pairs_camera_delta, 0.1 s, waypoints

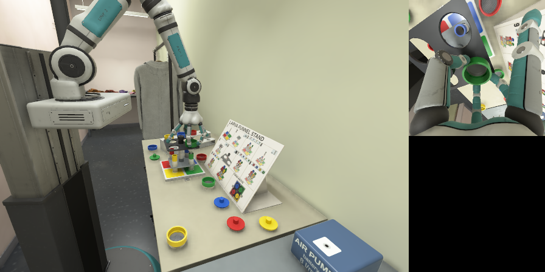R -62 24 889, -2 95 32, 49 29 -82, 56, tips 0 -35 146, 105 -34 136, 20 29 147, -22 29 146, -102 -33 138. Base. Camera 473, 2 -95 -32

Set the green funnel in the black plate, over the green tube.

position x=+0 y=+0 z=-1 grip=+3 thumb thumb_x=+0 thumb_y=-1 thumb_z=+0 index index_x=+1 index_y=+0 index_z=+0 middle middle_x=+1 middle_y=+1 middle_z=+0 ring ring_x=+0 ring_y=+0 ring_z=+0 little little_x=+0 little_y=+0 little_z=+0 | base forward=+0 left=+0 turn_left=+0.0
